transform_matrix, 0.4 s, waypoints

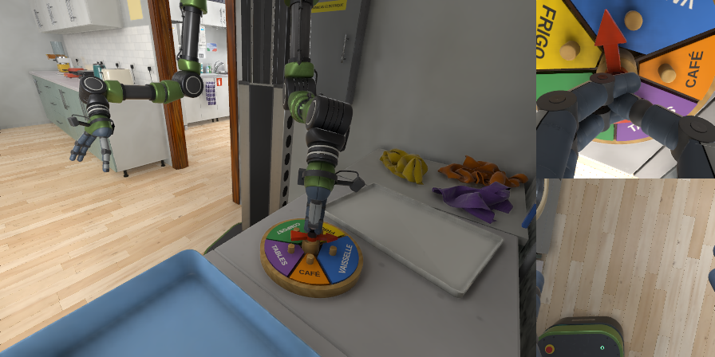R 571 -263 94, 45 -1 -89, 6 -100 4, 126, tips 0 -75 146, 12 74 147, -12 74 147. L 515 472 87, 1 0 -100, 97 25 1, 0, tips 0 -5 137, 12 2 143, -12 1 143. Base. Camera 949 590 417, -79 -42 -44, -49 87 3
right matrix: 0.891 0.056 0.451 0.571 0.070 -0.997 -0.015 -0.263 0.449 0.045 -0.892 0.094; gripper: 0.126; thumb: 0.000 -0.075 0.146; index: 0.012 0.074 0.147; middle: -0.012 0.074 0.147
left matrix: -0.254 0.967 0.008 0.515 0.967 0.254 0.005 0.472 0.003 0.009 -1.000 0.087; gripper: 0.000; thumb: 0.000 -0.005 0.137; index: 0.012 0.002 0.143; middle: -0.012 0.001 0.143
base: 0.000 0.000 0.000

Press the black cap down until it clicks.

right matrix: 0.890 0.056 0.452 0.571 0.070 -0.997 -0.016 -0.261 0.450 0.046 -0.892 0.094
left matrix: -0.254 0.967 -0.004 0.509 0.967 0.254 -0.002 0.470 -0.001 -0.004 -1.000 0.085; thumb: 0.000 0.014 0.144; index: 0.012 -0.014 0.146; middle: -0.012 -0.014 0.146
